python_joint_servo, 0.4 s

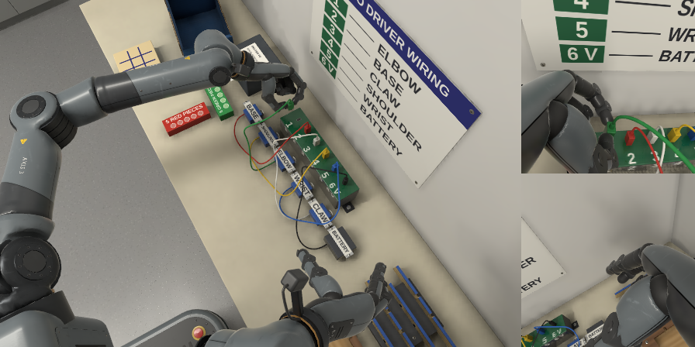R joints 52 26 -32 132 28 -115 126, 524 -3 325, 35 65 -68, 74 -64 -23, 96, tips 17 -13 122, 29 106 123, 6 107 125, -18 107 121. L joints 34 79 -33 88 103 -44 32, 657 383 137, 7 -64 -76, -98 -20 8, 1, tips 16 -34 107, 25 -58 109, 6 -45 63, -14 -43 56. Torso joints 594. Camera 399 -62 949, 13 37 -92, 88 -47 -6
right.servo_j([0.914, 0.456, -0.563, 2.300, 0.480, -2.010, 2.205])
right.gripper.move(0.096)
right.move_thumb(0.017, -0.013, 0.122)
right.move_index(0.029, 0.106, 0.123)
right.move_middle(0.006, 0.107, 0.125)
right.move_ring(-0.018, 0.107, 0.121)
left.servo_j([0.594, 1.385, -0.570, 1.536, 1.806, -0.764, 0.558])
left.gripper.move(0.001)
left.move_thumb(0.016, -0.034, 0.107)
left.move_index(0.025, -0.058, 0.109)
left.move_middle(0.006, -0.045, 0.063)
left.move_ring(-0.014, -0.043, 0.056)
torso.move(0.594)

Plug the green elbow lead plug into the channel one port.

right.servo_j([0.913, 0.456, -0.563, 2.302, 0.481, -2.010, 2.205])
left.servo_j([0.636, 1.260, -0.636, 1.410, 1.744, -0.761, 0.662])
left.move_thumb(0.021, -0.053, 0.097)
left.move_index(0.024, -0.039, 0.096)
